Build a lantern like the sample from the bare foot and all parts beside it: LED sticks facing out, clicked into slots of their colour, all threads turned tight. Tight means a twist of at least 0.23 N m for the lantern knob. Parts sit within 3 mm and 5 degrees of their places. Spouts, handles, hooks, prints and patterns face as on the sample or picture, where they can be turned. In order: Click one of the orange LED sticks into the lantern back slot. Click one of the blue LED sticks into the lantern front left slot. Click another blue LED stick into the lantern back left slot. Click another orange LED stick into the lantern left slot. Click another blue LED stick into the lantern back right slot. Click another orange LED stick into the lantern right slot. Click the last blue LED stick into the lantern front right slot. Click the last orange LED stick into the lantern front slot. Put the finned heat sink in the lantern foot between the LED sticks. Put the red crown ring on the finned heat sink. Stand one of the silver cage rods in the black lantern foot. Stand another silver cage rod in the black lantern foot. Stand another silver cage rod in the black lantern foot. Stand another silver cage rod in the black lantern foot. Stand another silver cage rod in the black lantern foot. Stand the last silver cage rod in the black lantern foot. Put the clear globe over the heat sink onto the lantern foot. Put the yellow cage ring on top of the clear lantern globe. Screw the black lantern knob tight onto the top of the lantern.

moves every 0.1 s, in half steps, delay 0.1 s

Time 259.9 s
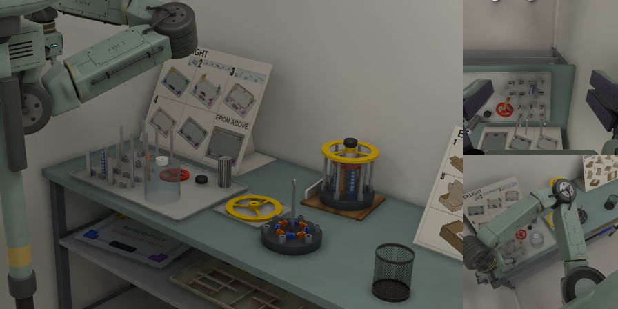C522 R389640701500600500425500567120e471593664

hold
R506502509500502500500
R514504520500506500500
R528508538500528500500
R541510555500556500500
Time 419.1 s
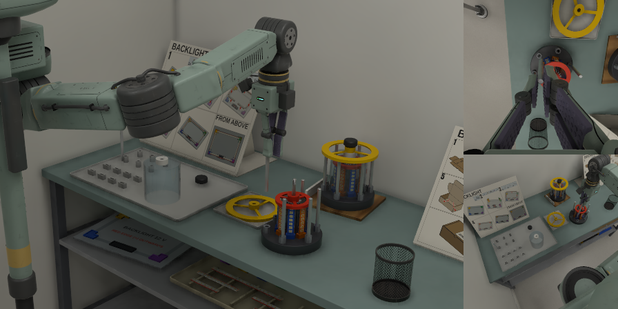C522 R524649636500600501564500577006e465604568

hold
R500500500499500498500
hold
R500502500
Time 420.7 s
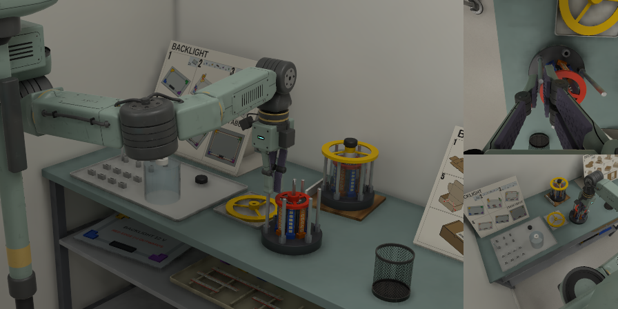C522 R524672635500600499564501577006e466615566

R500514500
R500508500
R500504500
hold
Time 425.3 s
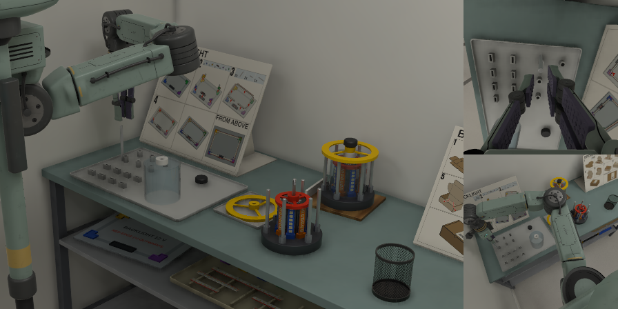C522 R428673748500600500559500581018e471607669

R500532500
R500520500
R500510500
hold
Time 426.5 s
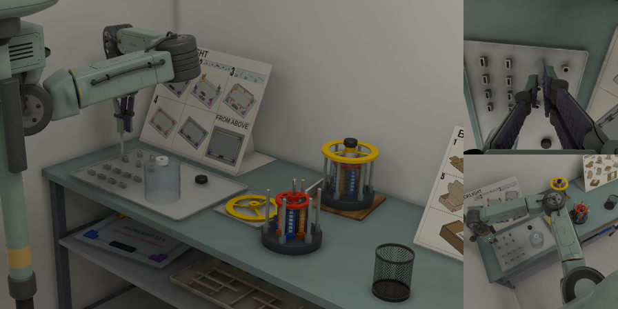C522 R428679748500600500559500581006e472610669

hold
R500486500
R503470497
R518450484
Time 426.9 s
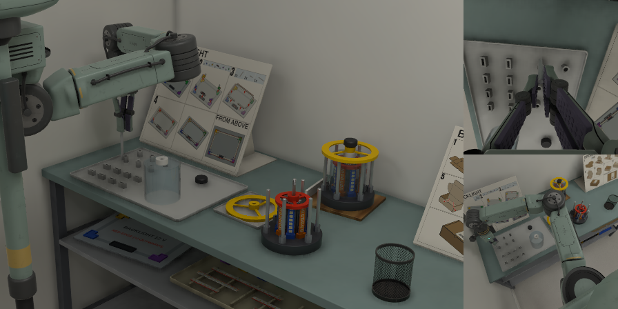C522 R428676748500600500559500581006e472608669

R535440465
R564446438500498500500
R586464417
R596478406498496501500
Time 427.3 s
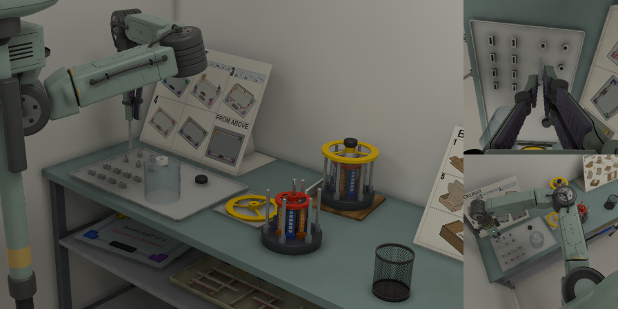C522 R440666737500600501558499581006e478603654

R597482404498494501500
R597484404497494499500
R599482403497494499500
R599482403498494501500
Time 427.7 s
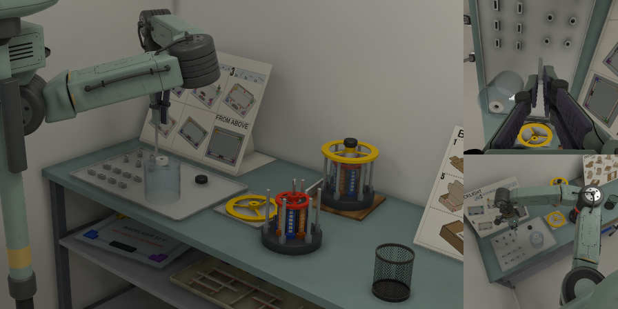C522 R463662714500600500554500584006e483602630

R599482403498494501500e503510387
R596484404498494501500
R598484405499494498500
R598482405499494498500
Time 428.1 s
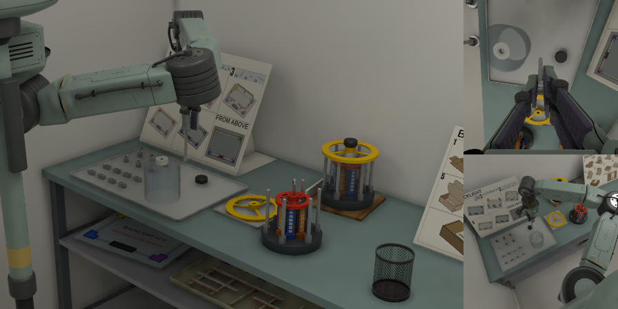C522 R483658695500600501550499586006e482604607

R599482403499494498500
R598482405498494501500
R596482406
R596482406497496499500
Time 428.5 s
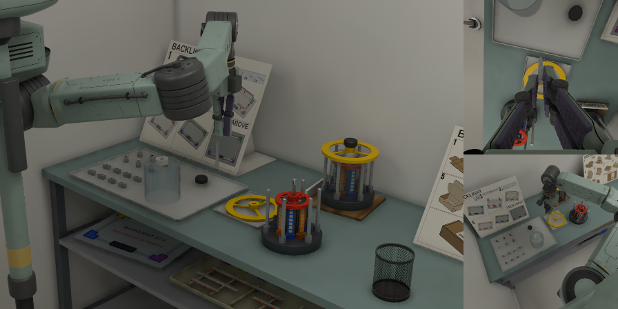C522 R503654675499600500547500588006e478605590

R596482404499494498500
R593482410499494498500
R590484413499496498500
R578486424
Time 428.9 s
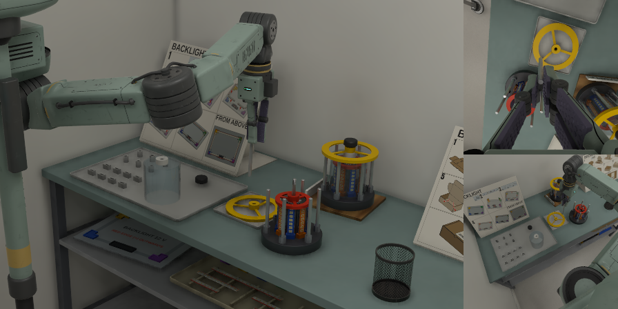C522 R520651658500600500544500590006e474605582

R560488440
R544492459
R527496475
R513498489
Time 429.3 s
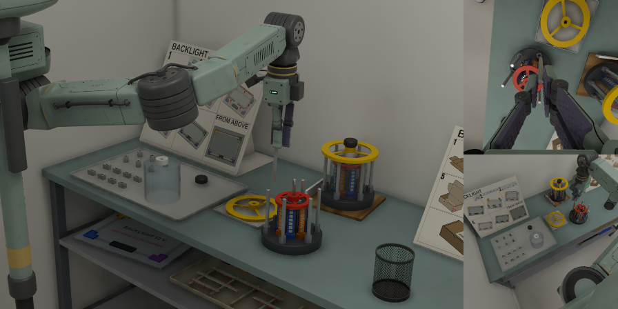C522 R529650649500600500544500590006e473605580

R505498496500498500500
hold
R499500503500500500500
hold
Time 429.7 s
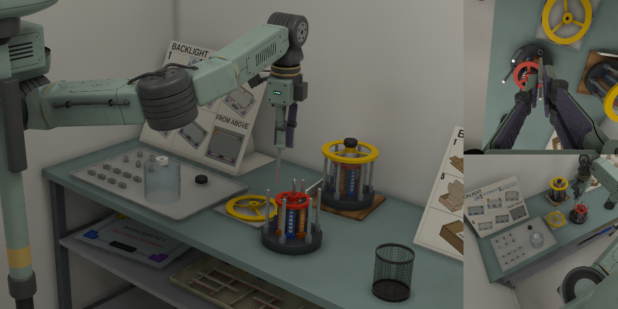C522 R530649648500600500544500590006e473605580

hold
R500510500499500498500
R499522498498500494500
R499540498
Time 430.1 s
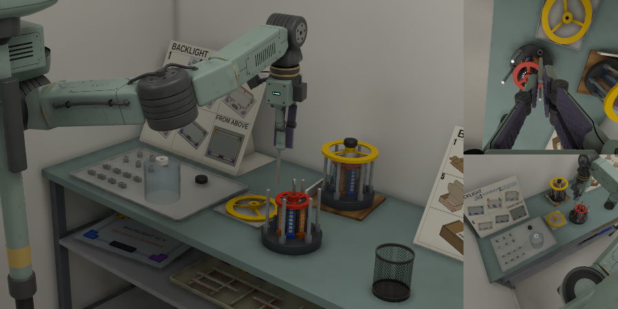C522 R530651648502600499544500590006e473605579

R500554500
R500566500
R500564500
R500554500
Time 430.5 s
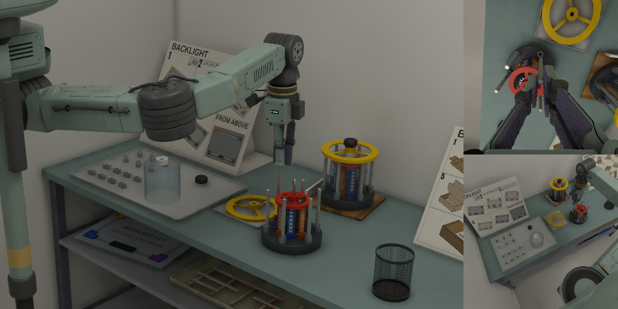C522 R530663648503600499544500590006e473611578

R500542500
R500532500
R500524500
R500518500
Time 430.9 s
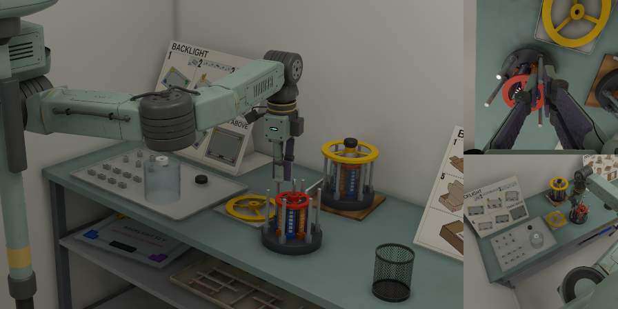C522 R530670648503600499544500590007e473614577

R500520500
R500516500
R500510500
hold
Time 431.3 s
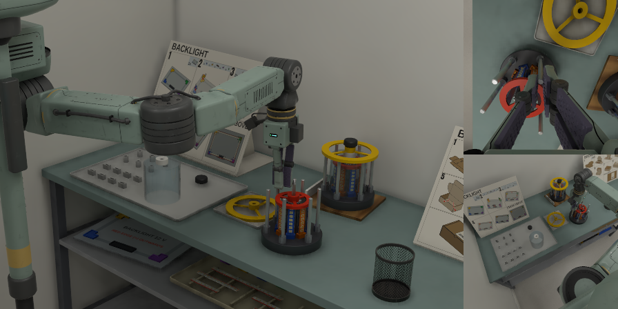C522 R530674648503600499544500590007e473616577

hold
R500502500500500500510
R500502500500500500509
hold
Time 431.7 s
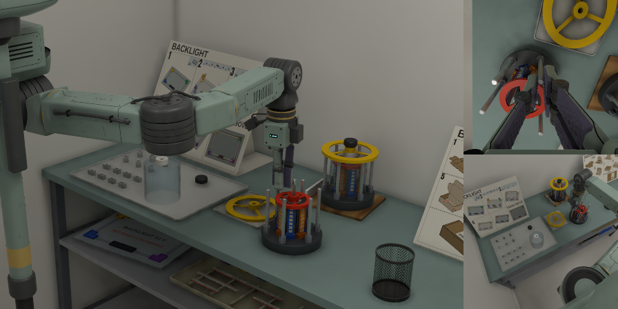C522 R530674648503600499544500590013e473616577

hold
R500498500
R500486500
R496472501
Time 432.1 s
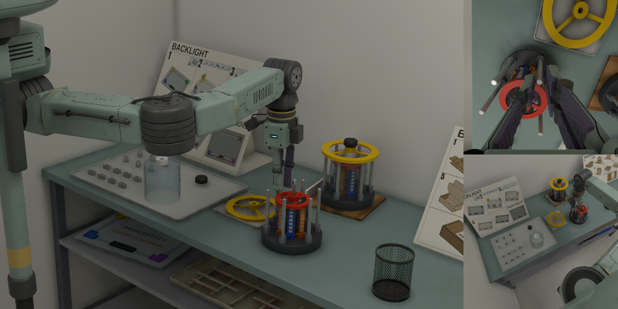C522 R530673648503600499544500590016e473616577

R481456512
R460448524
R429460543500498500500
R402478558500496500500
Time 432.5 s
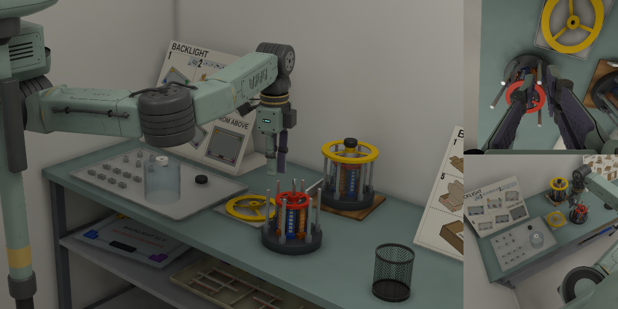C522 R519664654503600499543500590016e473611577

R389492567501496502500e507500512
R386496571501496502500e511498522
R388498570501496504500e515498526
R386498571501496504529
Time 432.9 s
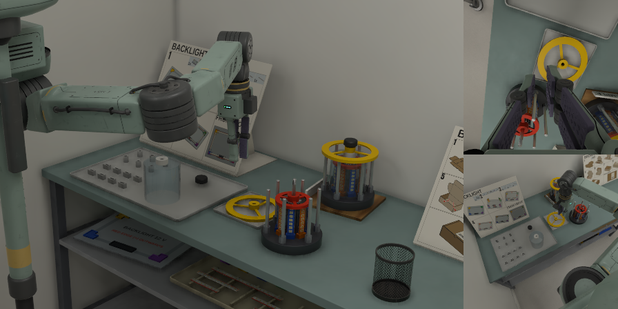C522 R499663667503600499541500591016e474610580

R386496571501496504500
R385500569501494504500
R393498566
R399496561501496502500
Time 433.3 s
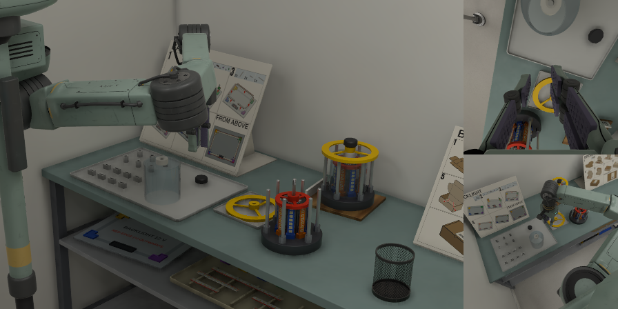C522 R473662682501600500538500593040e479607591

R414496553
R433498542501498502500
R453500529
R469500519
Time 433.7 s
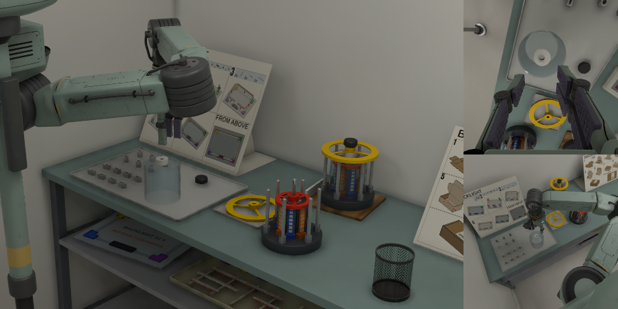C522 R461662690501600500536500593045e482605602

R485498510501500502500
R495498504
hold
hold
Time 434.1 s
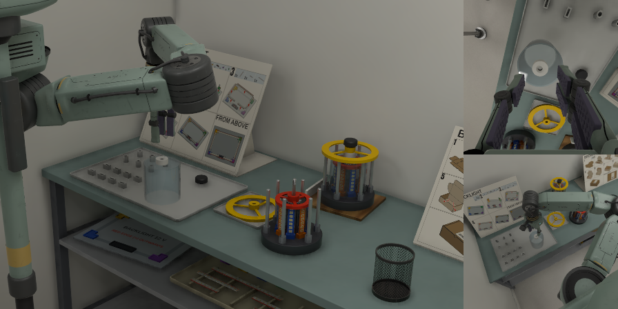C522 R459661691500600500536500593045e482605604

hold
R502512499
R501526497
R501544497
R500554500
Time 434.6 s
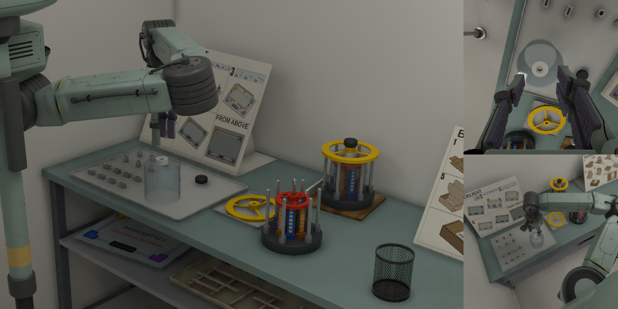C522 R460665691500600500536500593045e482607603

R500552500
R500542500
R500528500
R500520500
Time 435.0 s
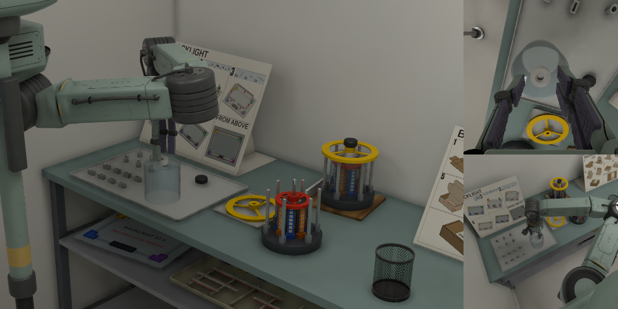C522 R460675691500600500536500593045e483611603

hold
hold
hold
R500500500500500500477
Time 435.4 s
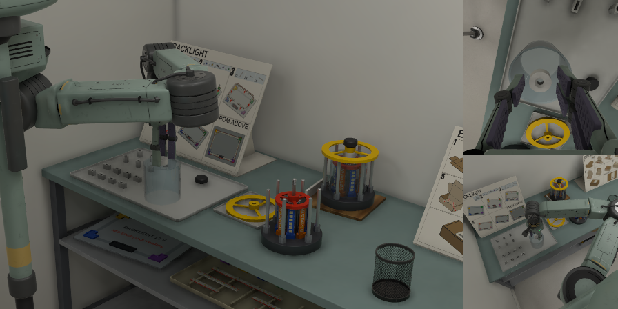C522 R460676691500600500536500593045e483612603

hold
hold
hold
hold
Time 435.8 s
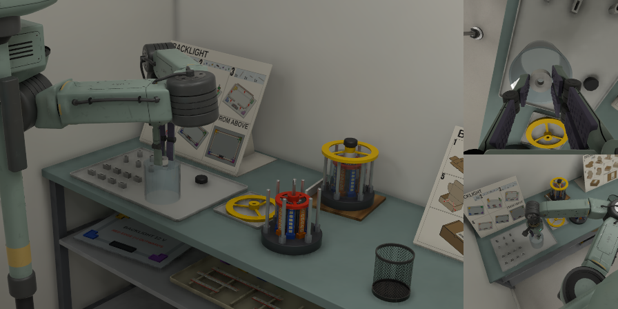C522 R460676691500600500536500593029e483612603

hold
R500500500500500500492
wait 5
R500486500
R501468497
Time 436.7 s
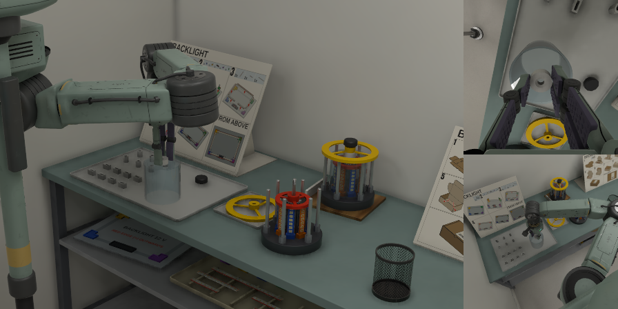C522 R460676691500600500536500593028e483611603

R516442487
R539426474
R570426453
R594436437
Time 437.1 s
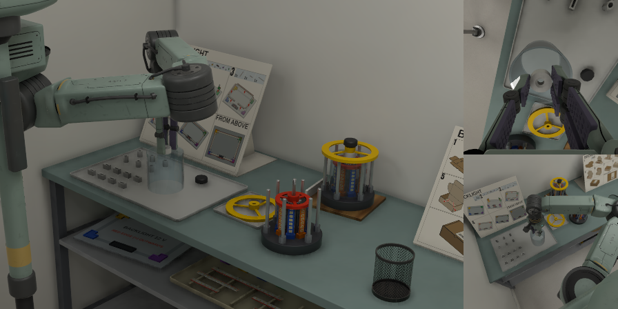C522 R465664687500600500536500593028e480606596

R604444427
R608448425
R606450426
R608450425497502499500e468464457
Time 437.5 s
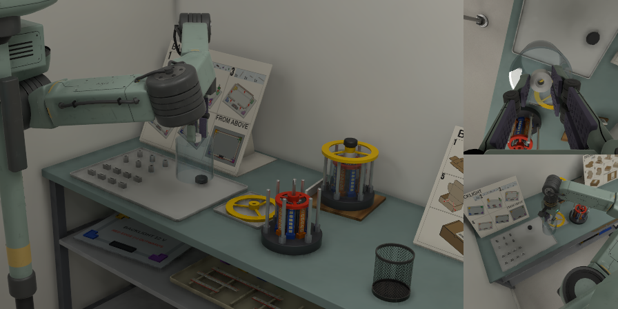C522 R486653672500600501536500593028e474604582

R610448424e470458467
R610446424e478470476
R608448425e489486487
R608448425e495488498
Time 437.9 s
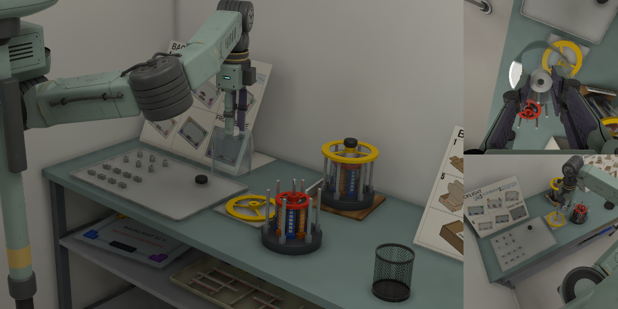C522 R508642657500600500537500593028e470598577

R607452428499502498500e498486505
R598458433
R585476443
R567498457
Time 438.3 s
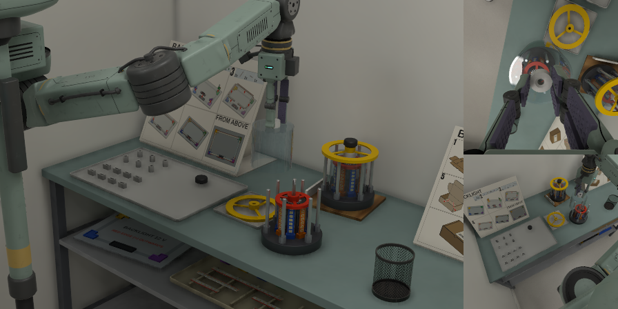C522 R529633642500600501538500593028e470596579

R542518475
R519526488
hold
R501506502
